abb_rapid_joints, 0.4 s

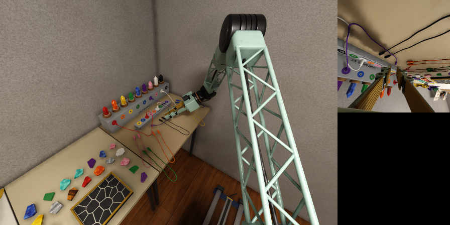R joints 6 57 94 64 64 32, 848 186 93, -4 82 -57, -100 -5 0, 22. Torso joints 155. Base. Head -2 40. Camera 65 206 775, 77 -3 -64, -4 -100 0
MoveAbsJ [6.2,57.4,93.7,64.2,64.2,32.2], vmax, fine, tool0;
g_MoveTo 22.0;
Set_torso [155.0];
Set_base [0.0,0.0,0.0];
Set_head [-2.1,39.9];

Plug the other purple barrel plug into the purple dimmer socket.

MoveAbsJ [1.2,57.8,97.8,71.7,59.4,28.4], vmax, fine, tool0;
